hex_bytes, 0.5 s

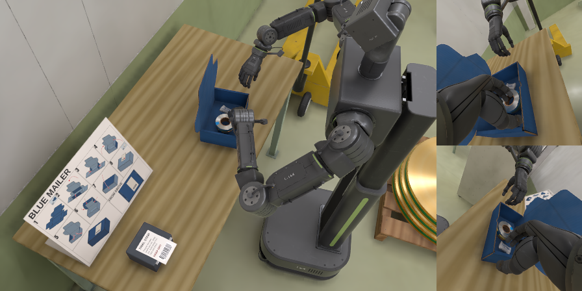R 147 1189 1106, -3 100 -4, -59 -5 -81, 38, tips 13 14 105, 18 65 105, 4 65 106, -11 65 102, -23 67 91. L 97 1200 896, 4 100 5, 16 4 -99, 38, tips 13 -14 104, 18 -65 105, 3 -64 105, -10 -65 102, -23 -66 92. Base. Camera 1328, 1 83 55, 100 -1 0

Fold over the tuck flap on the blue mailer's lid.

7F37FF8088008008008638008008008008008008008008008008008008008008007F77F68068008008008578008008008008008008008008008008008008008008005C694B88F
